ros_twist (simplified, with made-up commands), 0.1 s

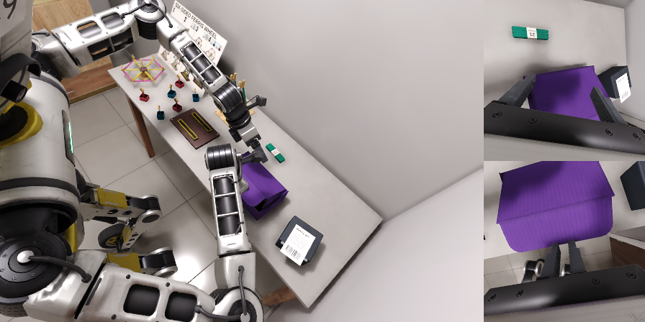R 421 -89 136, 23 7 -97, 29 -96 0, 15. L 546 5 151, 41 -35 -84, -9 -93 35, 96. Base. Camera 248 -371 783, 31 46 -83, 91 -40 11

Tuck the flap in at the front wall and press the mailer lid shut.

right_twist: {linear: {x: 0.000, y: 0.000, z: 0.000}, angular: {x: 0.00, y: 0.00, z: 0.00}}
right_gripper: {position: 0.016}
left_twist: {linear: {x: 0.094, y: -0.128, z: -0.055}, angular: {x: -0.32, y: 0.24, z: -0.84}}
left_gripper: {position: 0.105}
cmd_vel: {linear: {x: 0.000, y: 0.000}, angular: {z: 0.00}}
